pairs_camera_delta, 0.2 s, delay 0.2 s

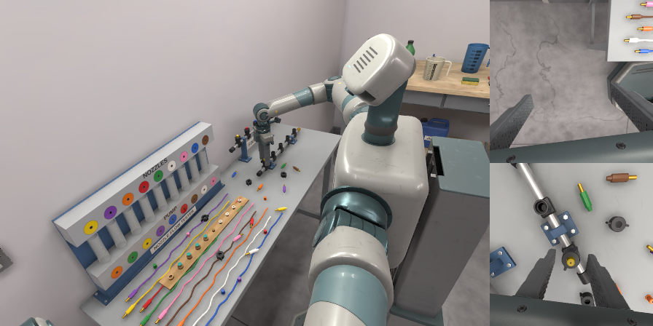R 99 -15 1419, 9 82 57, 37 51 -78, 51. L -235 442 481, 9 82 57, 40 -55 73, 128. Base. Camera 876, -9 -82 -57

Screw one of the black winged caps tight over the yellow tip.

R: position x=+0 y=-1 z=+0 rotation rx=-5.1 ry=-48.6 rz=-34.1 | L: position x=+0 y=+0 z=+0 rotation rx=+0.1 ry=+0.0 rz=+0.0 | base forward=+0 left=+0 turn_left=+0.0
